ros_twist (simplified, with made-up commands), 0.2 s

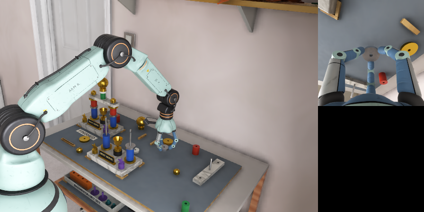R 555 -124 66, 0 0 -100, 100 -1 0, 38, tips 0 -26 146, 24 14 146, -24 14 146. Base. Camera -351 -727 754, 74 53 -41, 60 -80 6

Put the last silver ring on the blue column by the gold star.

twist: {linear: {x: -0.094, y: 0.127, z: 0.167}, angular: {x: 0.00, y: 0.00, z: 0.00}}
gripper: {position: 0.023}
thumb: {thumb_x: 0.000, thumb_y: 0.000, thumb_z: 0.000}
index: {index_x: 0.004, index_y: 0.004, index_z: 0.005}
middle: {middle_x: -0.007, middle_y: 0.003, middle_z: 0.006}
cmd_vel: {linear: {x: 0.000, y: 0.000}, angular: {z: 0.00}}
